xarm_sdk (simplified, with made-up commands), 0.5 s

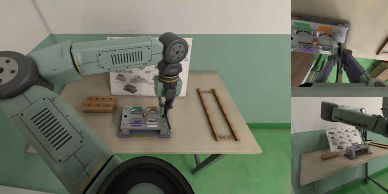R 527 -75 127, -15 -2 -99, 13 -99 0, 5. Base. Head 0 49. Camera 234 0 545, 66 0 -76, 0 -100 0
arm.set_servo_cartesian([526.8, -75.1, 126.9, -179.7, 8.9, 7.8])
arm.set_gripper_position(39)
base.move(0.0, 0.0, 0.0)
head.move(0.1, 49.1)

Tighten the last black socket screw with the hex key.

arm.set_servo_cartesian([528.2, -75.4, 123.0, -179.7, 8.9, 7.8])
arm.set_gripper_position(0)
base.move(0.1, 0.0, 0.0)
